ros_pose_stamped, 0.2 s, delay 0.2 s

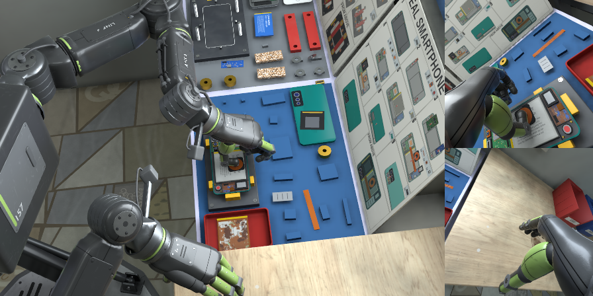R 492 -154 174, 0 0 -100, 100 0 0, 96, tips 15 -12 123, 21 106 124, 4 106 125, -13 107 122, -28 104 102. L 492 199 28, 4 1 -100, -96 -27 -4, 19, tips 17 -23 106, 17 -71 107, 6 -44 74, -10 -40 66, -21 -39 59. Base. Camera 740 -680 1264, -20 58 -79, 97 20 -9
right_pose: {position: {x: 0.4920, y: -0.1542, z: 0.1740}, orientation: {x: 0.707, y: 0.707, z: -0.002, w: 0.001}}
right_gripper: {position: 0.0960}
right_thumb: {thumb_x: 0.0149, thumb_y: -0.0120, thumb_z: 0.1231}
right_index: {index_x: 0.0211, index_y: 0.1056, index_z: 0.1242}
right_middle: {middle_x: 0.0039, middle_y: 0.1063, middle_z: 0.1253}
right_ring: {ring_x: -0.0125, ring_y: 0.1067, ring_z: 0.1216}
right_little: {little_x: -0.0282, little_y: 0.1044, little_z: 0.1022}
left_pose: {position: {x: 0.4919, y: 0.1985, z: 0.0285}, orientation: {x: -0.797, y: 0.603, z: -0.014, w: 0.017}}
left_gripper: {position: 0.0194}
left_thumb: {thumb_x: 0.0170, thumb_y: -0.0228, thumb_z: 0.1062}
left_index: {index_x: 0.0169, index_y: -0.0709, index_z: 0.1073}
left_middle: {middle_x: 0.0064, middle_y: -0.0435, middle_z: 0.0739}
left_ring: {ring_x: -0.0099, ring_y: -0.0400, ring_z: 0.0656}
left_little: {little_x: -0.0212, little_y: -0.0391, little_z: 0.0594}
base: {forward: 0.0000, left: 0.0000, turn_left: 0.000}

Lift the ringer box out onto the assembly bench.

right_pose: {position: {x: 0.4911, y: -0.1548, z: 0.1747}, orientation: {x: 0.707, y: 0.707, z: -0.002, w: 0.002}}
left_pose: {position: {x: 0.4900, y: 0.1808, z: 0.0434}, orientation: {x: -0.797, y: 0.603, z: -0.013, w: 0.015}}
left_gripper: {position: 0.0151}
left_thumb: {thumb_x: 0.0168, thumb_y: -0.0258, thumb_z: 0.1062}
left_index: {index_x: 0.0169, index_y: -0.0676, index_z: 0.1063}
left_middle: {middle_x: 0.0065, middle_y: -0.0436, middle_z: 0.0738}
left_ring: {ring_x: -0.0099, ring_y: -0.0399, ring_z: 0.0652}
left_little: {little_x: -0.0213, little_y: -0.0391, little_z: 0.0593}
base: {forward: 0.0001, left: 0.0002, turn_left: 0.000}
